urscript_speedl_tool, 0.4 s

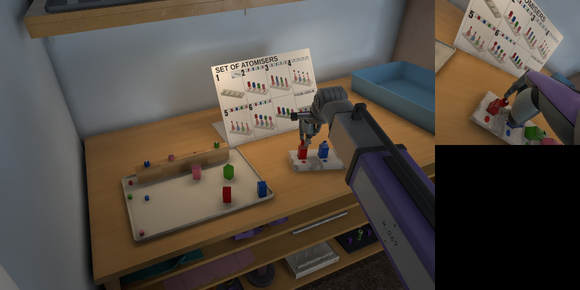R 254 570 822, 0 100 0, -2 0 100, 7, tips 13 30 123, 18 67 122, 5 38 89, -9 33 81, -18 34 72. Base. Camera 1466, -3 57 82, 100 5 0

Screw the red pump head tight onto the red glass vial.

speedl(in_tool([0.000, -0.001, 0.002, 0.00, 0.00, 0.00]), a=5)
rq_move(255)
set_thumb([-0.012, 0.022, -0.001])
set_index([0.013, -0.023, -0.001])
set_middle([0.000, 0.000, 0.000])
set_ring([0.000, 0.000, 0.000])
set_little([0.000, 0.000, 0.000])
set_base([0.000, 0.000, 0.000])
